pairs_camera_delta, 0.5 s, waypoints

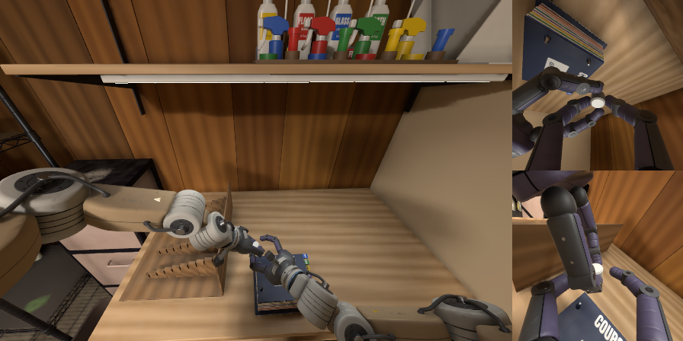R 6 249 564, -54 -15 83, 69 -64 33, 36, tips 0 -26 146, 0 26 147. L -1 245 564, 44 46 77, -67 -39 63, 17, tips 0 17 146, 0 -16 146. Base. Head -2 32. Camera 1502, 0 -85 -53

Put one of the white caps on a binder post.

R: position x=+0 y=+0 z=+0 rotation rx=+0.0 ry=+0.0 rz=-0.9 grip=-10 thumb thumb_x=+0 thumb_y=+5 thumb_z=+0 index index_x=+0 index_y=-5 index_z=+0 | L: position x=+0 y=+0 z=+0 grip=-15 thumb thumb_x=+0 thumb_y=-3 thumb_z=-1 index index_x=+0 index_y=+6 index_z=-2 | base forward=+0 left=+0 turn_left=+0.0 | head pan=+0.1 tilt=+0.1
